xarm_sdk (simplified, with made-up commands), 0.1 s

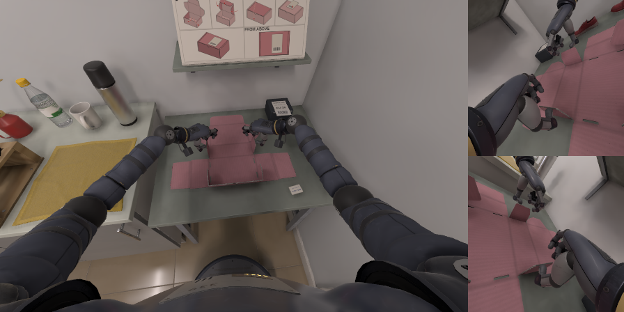R 648 -113 69, 16 26 -95, 51 81 30, 26, tips 19 20 105, 16 77 108, 6 44 75, -10 40 66, -22 39 60. L 637 81 68, 19 -24 -95, -60 74 -30, 25, tips 19 -21 105, 16 -78 107, 6 -44 74, -10 -40 66, -21 -39 59. Base. Head -3 54. Camera 121 -4 671, 59 -3 -81, -5 -100 0
right.set_servo_cartesian([648.0, -113.0, 68.7, 162.3, 0.0, 147.8])
right.set_gripper_position(229)
right.move_thumb(19.0, 19.7, 105.4)
right.move_index(15.9, 77.3, 107.9)
right.move_middle(6.3, 43.8, 74.6)
right.move_ring(-10.2, 40.3, 66.2)
right.move_little(-21.7, 39.3, 59.8)
left.set_servo_cartesian([636.6, 81.0, 67.8, -162.4, -0.1, -141.3])
left.set_gripper_position(219)
left.move_thumb(19.1, -20.9, 104.9)
left.move_index(16.0, -77.6, 107.3)
left.move_middle(6.4, -43.7, 74.4)
left.move_ring(-9.6, -39.9, 65.7)
left.move_little(-21.4, -39.2, 59.4)
base.move(0.0, 0.0, 0.0)
head.move(-3.0, 54.0)

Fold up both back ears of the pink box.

right.set_servo_cartesian([648.0, -86.7, 63.0, 161.2, 0.1, 143.8])
right.set_gripper_position(251)
right.move_thumb(19.5, 15.1, 105.9)
right.move_index(15.7, 76.9, 107.5)
right.move_middle(6.3, 43.6, 74.1)
right.move_ring(-10.1, 40.0, 66.0)
right.move_little(-21.4, 39.1, 60.0)
left.set_servo_cartesian([639.4, 55.3, 62.1, -161.4, -0.1, -137.2])
left.set_gripper_position(257)
left.move_thumb(19.6, -15.4, 105.9)
left.move_index(16.0, -77.8, 107.3)
left.move_middle(6.4, -43.7, 73.7)
left.move_ring(-9.8, -39.9, 65.4)
left.move_little(-20.8, -39.3, 59.5)
head.move(-3.1, 54.1)
